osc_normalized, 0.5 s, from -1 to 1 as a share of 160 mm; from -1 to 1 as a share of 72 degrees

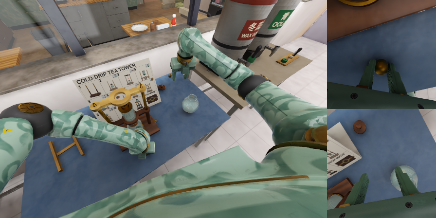R 563 -264 237, 19 -3 -98, -13 -99 1, 55. L 298 24 15, 1 0 -100, -30 -95 0, 25. Base. Camera 137 -23 634, 53 -18 -83, -33 -95 0

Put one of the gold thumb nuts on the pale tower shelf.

[0.000, 0.000, 0.000, 0.000, 0.000, 0.000, 0.00, -0.001, 0.002, 0.141, 0.000, 0.001, 0.010, 1.00, 0.000, 0.000, 0.000]
